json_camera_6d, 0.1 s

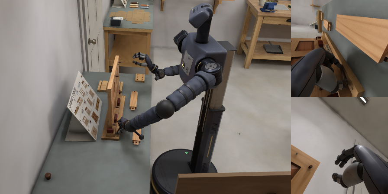R -77 -264 2042, -100 -10 -3, 9 -82 -57, 22, tips 15 29 124, 24 65 125, 6 65 125, -10 40 66, -22 39 60. L -171 213 1863, -67 48 57, -28 54 -79, 21, tips 15 -20 124, 15 -69 125, 6 -43 67, -9 -40 59, -21 -40 53. Base. Camera 1268, 5 -82 -56
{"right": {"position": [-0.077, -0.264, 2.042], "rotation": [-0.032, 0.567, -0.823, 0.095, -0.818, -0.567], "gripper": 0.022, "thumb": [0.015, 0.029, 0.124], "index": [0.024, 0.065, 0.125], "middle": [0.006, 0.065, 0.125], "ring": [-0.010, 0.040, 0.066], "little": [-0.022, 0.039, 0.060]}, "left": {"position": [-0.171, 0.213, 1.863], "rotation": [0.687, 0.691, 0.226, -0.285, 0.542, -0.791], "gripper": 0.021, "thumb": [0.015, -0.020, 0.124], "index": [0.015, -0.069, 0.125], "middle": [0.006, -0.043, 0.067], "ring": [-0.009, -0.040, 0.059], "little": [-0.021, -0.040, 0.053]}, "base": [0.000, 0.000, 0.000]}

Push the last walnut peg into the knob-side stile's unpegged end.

{"right": {"position": [-0.078, -0.264, 2.042], "rotation": [-0.032, 0.567, -0.823, 0.094, -0.819, -0.567], "gripper": 0.022, "thumb": [0.015, 0.028, 0.124], "index": [0.024, 0.066, 0.125], "middle": [0.006, 0.065, 0.125], "ring": [-0.010, 0.040, 0.065], "little": [-0.021, 0.039, 0.060]}, "left": {"position": [-0.168, 0.210, 1.861], "rotation": [0.687, 0.691, 0.226, -0.289, 0.545, -0.787], "gripper": 0.005, "thumb": [0.016, -0.029, 0.122], "index": [0.016, -0.063, 0.123], "middle": [0.006, -0.043, 0.064], "ring": [-0.010, -0.041, 0.058], "little": [-0.021, -0.041, 0.052]}, "base": [0.000, 0.000, 0.000]}
